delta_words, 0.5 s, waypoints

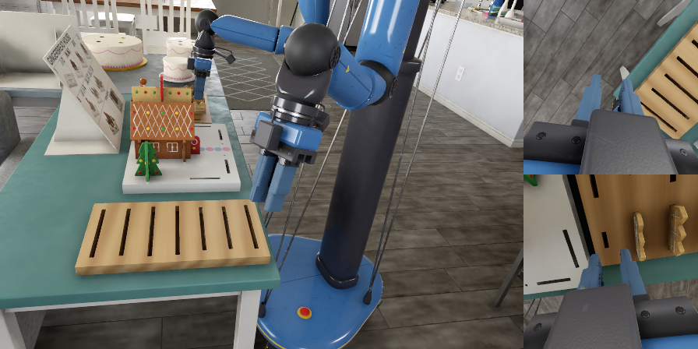R -168 440 1252, -11 99 -3, -19 1 98, 26. L 38 332 500, -19 94 -28, -63 10 77, 26. Base. Camera 549, 5 50 86, 100 -9 0

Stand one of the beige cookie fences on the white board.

R left 15 down 18 away 45 tipaway 2 tipright 6 L right 0 B500500500
